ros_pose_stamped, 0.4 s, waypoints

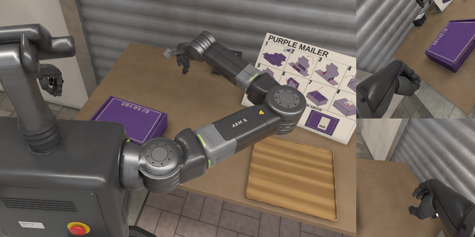R 558 -247 983, 17 7 -98, 92 34 18, 28, tips 15 26 124, 21 69 126, 4 69 125, -13 69 122, -28 71 109. L 428 193 946, 0 0 -100, -76 65 0, 0, tips 14 -42 123, 22 -51 126, 4 -49 125, -13 -51 122, -28 -53 109. Base. Camera -315 -280 1651, 68 4 -74, 6 -100 1
right_pose: {position: {x: 0.5576, y: -0.2472, z: 0.9830}, orientation: {x: 0.571, y: 0.816, z: 0.075, w: 0.049}}
right_gripper: {position: 0.0279}
right_thumb: {thumb_x: 0.0151, thumb_y: 0.0256, thumb_z: 0.1244}
right_index: {index_x: 0.0209, index_y: 0.0685, index_z: 0.1256}
right_middle: {middle_x: 0.0041, middle_y: 0.0685, middle_z: 0.1251}
right_ring: {ring_x: -0.0127, ring_y: 0.0691, ring_z: 0.1216}
right_little: {little_x: -0.0277, little_y: 0.0711, little_z: 0.1087}
left_pose: {position: {x: 0.4275, y: 0.1929, z: 0.9464}, orientation: {x: -0.421, y: 0.907, z: -0.001, w: 0.001}}
left_gripper: {position: 0.0000}
left_thumb: {thumb_x: 0.0144, thumb_y: -0.0418, thumb_z: 0.1231}
left_index: {index_x: 0.0220, index_y: -0.0514, index_z: 0.1259}
left_middle: {middle_x: 0.0037, middle_y: -0.0492, middle_z: 0.1250}
left_ring: {ring_x: -0.0129, ring_y: -0.0509, ring_z: 0.1215}
left_little: {little_x: -0.0279, little_y: -0.0533, little_z: 0.1093}
base: {forward: 0.0000, left: 0.0000, turn_left: 0.000}

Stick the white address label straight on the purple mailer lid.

right_pose: {position: {x: 0.5666, y: -0.2588, z: 0.9776}, orientation: {x: 0.581, y: 0.807, z: 0.088, w: 0.064}}
right_gripper: {position: 0.0278}
right_thumb: {thumb_x: 0.0153, thumb_y: 0.0260, thumb_z: 0.1239}
right_index: {index_x: 0.0210, index_y: 0.0678, index_z: 0.1250}
right_middle: {middle_x: 0.0041, middle_y: 0.0687, middle_z: 0.1251}
right_little: {little_x: -0.0279, little_y: 0.0715, little_z: 0.1092}
left_pose: {position: {x: 0.4273, y: 0.1930, z: 0.9465}, orientation: {x: -0.421, y: 0.907, z: -0.001, w: 0.001}}
left_thumb: {thumb_x: 0.0148, thumb_y: -0.0436, thumb_z: 0.1225}
left_index: {index_x: 0.0216, index_y: -0.0484, index_z: 0.1253}
left_middle: {middle_x: 0.0045, middle_y: -0.0489, middle_z: 0.1254}
left_ring: {ring_x: -0.0129, ring_y: -0.0516, ring_z: 0.1215}
left_little: {little_x: -0.0279, little_y: -0.0535, little_z: 0.1093}
base: {forward: -0.0002, left: 0.0001, turn_left: 0.000}
